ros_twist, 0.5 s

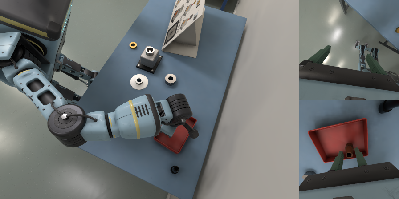R 614 -407 913, 0 0 -100, -48 -88 0, 36. L 302 384 1084, 0 0 -100, 0 -100 0, 110. Base. Camera 526 -622 1616, 0 44 -90, 100 3 2

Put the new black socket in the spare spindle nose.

right_twist: {linear: {x: 0.017, y: -0.120, z: 0.081}, angular: {x: -0.05, y: -0.10, z: 0.00}}
right_gripper: {position: 0.044}
left_twist: {linear: {x: 0.000, y: 0.000, z: 0.000}, angular: {x: 0.00, y: 0.00, z: 0.00}}
left_gripper: {position: 0.110}
cmd_vel: {linear: {x: 0.000, y: 0.000}, angular: {z: 0.000}}
